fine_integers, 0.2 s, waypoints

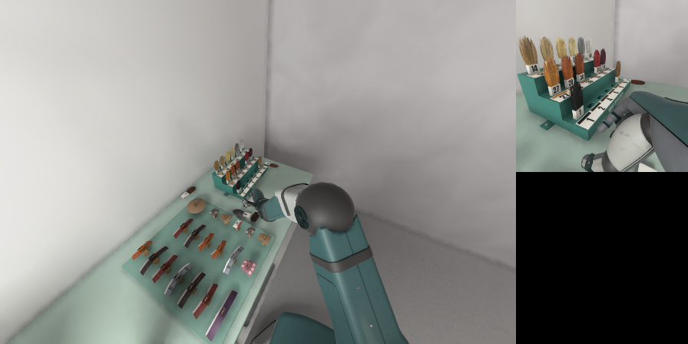R 469 519 45, -6 67 -74, 99 15 6, 24, tips 15 20 125, 15 74 126, 7 44 74. Base. Head 28 42. Camera 14 212 727, 66 35 -67, 47 -88 0
46884,51931,4475,-16345,-19418,-6847,2393,1490,1963,12466,1535,7354,12606,668,4358,7440,0,0,0,4903,7316

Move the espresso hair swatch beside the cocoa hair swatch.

44438,50304,4346,-15973,-21698,-4795,2377,1505,1945,12466,1534,7363,12604,667,4359,7452,-6,0,-4,4903,7316
